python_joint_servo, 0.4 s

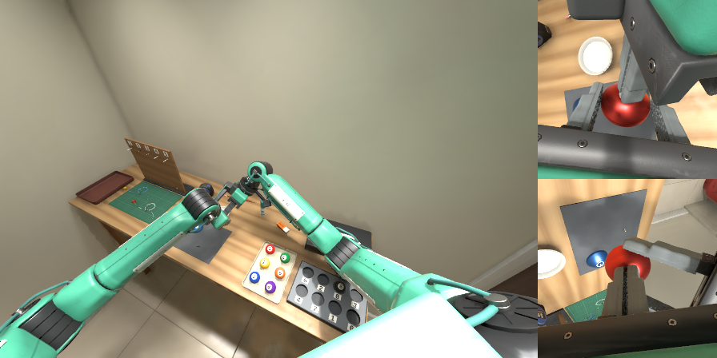R joints 39 14 -28 87 -113 90 164, 637 -41 957, 0 68 -74, -81 43 40, 3. L joints 53 17 -65 99 -146 82 -1, 635 -25 946, 48 -22 -85, -84 -41 -37, 54. Torso joints 705. Camera 137 -30 1507, 73 -26 -63, -34 -94 0
right.servo_j([0.681, 0.253, -0.494, 1.517, -1.966, 1.578, 2.856])
right.gripper.move(0.003)
left.servo_j([0.925, 0.297, -1.130, 1.722, -2.554, 1.430, -0.023])
left.gripper.move(0.054)
torso.move(0.705)

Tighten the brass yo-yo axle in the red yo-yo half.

right.servo_j([0.682, 0.254, -0.496, 1.516, -1.964, 1.574, 2.838])
right.gripper.move(0.018)
left.gripper.move(0.045)
